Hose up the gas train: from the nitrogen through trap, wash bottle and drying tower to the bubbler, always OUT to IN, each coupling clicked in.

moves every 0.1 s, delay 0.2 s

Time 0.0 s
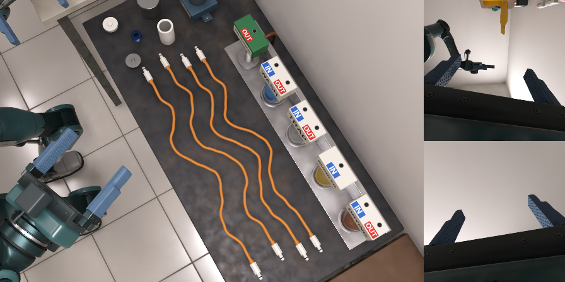C577 R460665286560507579424536554110e421713189 L417703356557507418581478554110e357769400

hold
R500497500 L500497500
R500491500e500491500 L500491500e500491500
R500483500e501484501 L500483500e499483499
R500477500e499476499 L500477500e501477501
R500475500e496470497 L500475500e504476503
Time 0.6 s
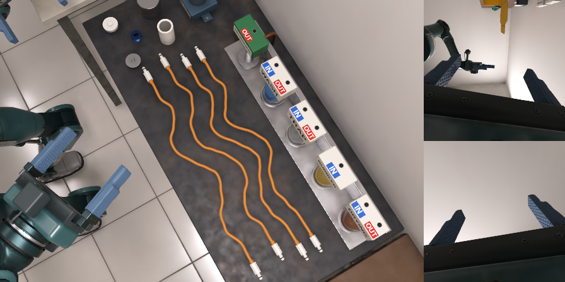C577 R460660286560507579424536555110e420709188 L417699356557507418581478554110e357765400

R500477500e498474498 L500477500e502478502
R500479500e500479500 L500479500e500479500
R500480500e501481501 L500480500e499480499
R500483500e504487503 L500484500e496482496
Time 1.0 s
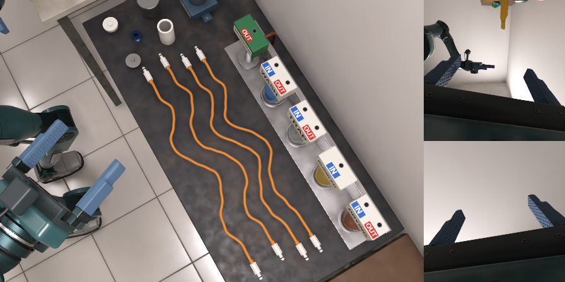C577 R460650286560507579424536554110e419698188 L417689356557507418581478554110e358755401

R500491500e505496504 L500491500e494489495
hold
hold
hold
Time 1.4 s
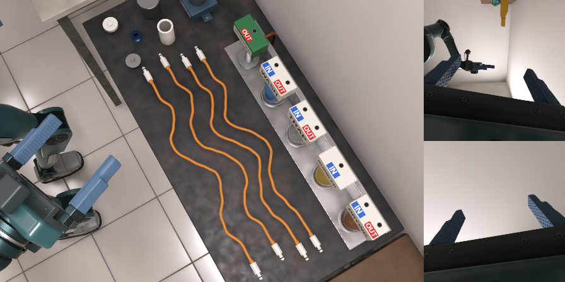C577 R460646286560507579424536554110e421695189 L417685356557507418581478554110e357750400

hold
hold
L500500500 B500499500
B502496501
B503492503
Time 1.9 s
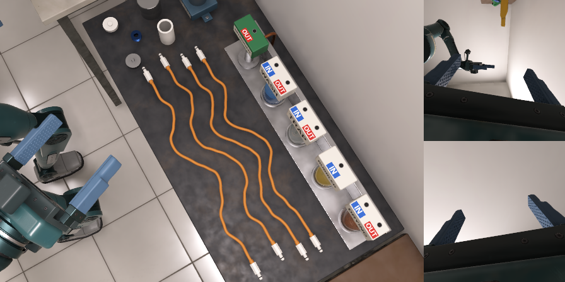C577 R460646286560507579424536554110e421695189 L417685356557507418581478554110e357750400

B505487504
B506484505
B508480506
B509477507
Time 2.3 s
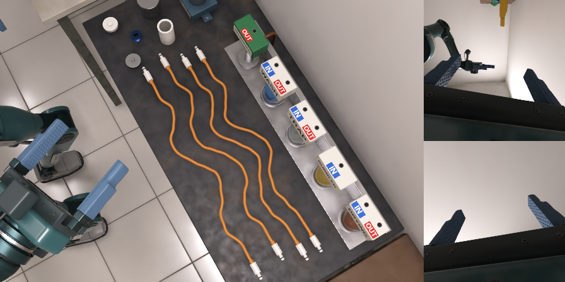C577 R464646282559507580424536553110e425695185 L421685352558507419580478555110e359750396

B510474508
B511472509
B512469510
B513467510
